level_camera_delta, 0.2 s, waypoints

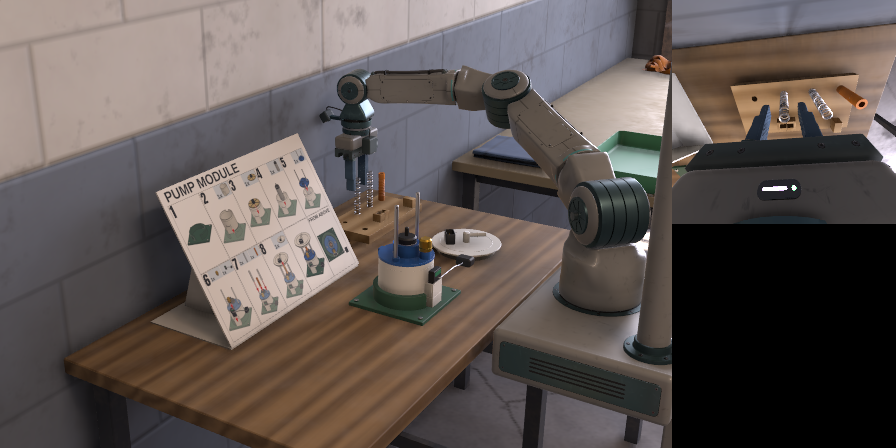R 42 711 2024, 1 100 0, 55 -1 83, 39. Base. Camera 808, 0 37 93, 100 1 0

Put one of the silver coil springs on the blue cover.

R500502500500500500461 B500500500
